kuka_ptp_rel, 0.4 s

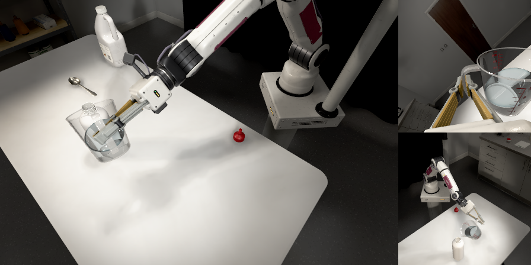R joints -31 35 84 -41 -18 68, 708 473 296, 71 66 -26, 48 -72 -50, 7. Camera 500 797 691, -2 -63 -78, -100 5 -1

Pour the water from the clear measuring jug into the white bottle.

PTP_REL {A1 2.51, A2 0.10, A3 -0.58, A4 -7.38, A5 -2.65, A6 10.29}
GRIP(0.0)
